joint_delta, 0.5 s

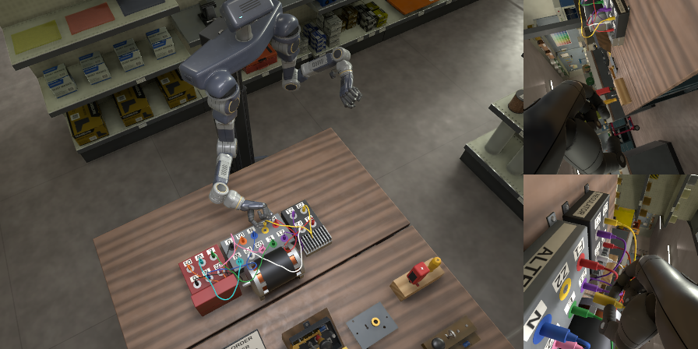R joints 90 8 -34 96 69 -79 -140, 443 -434 114, 79 -34 -50, 42 91 4, 1, tips 17 35 106, 19 57 107, 6 45 63, -10 43 56, -22 42 51. L joints 89 15 -56 119 72 -86 -118, 451 256 223, 86 1 -50, -1 100 0, 14, tips 17 -26 106, 17 -68 108, 6 -43 74, -10 -41 66, -21 -39 59. Torso joints 670. Base. Camera 915 -952 1587, -36 40 -84, 79 61 -5

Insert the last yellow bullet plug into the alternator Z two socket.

R490491512477500507469499t500505498i501495497m500499501r500500500l500500499 L501498500500500499498501t500500500i500500500m500500500r500500500l501500500 B500500500
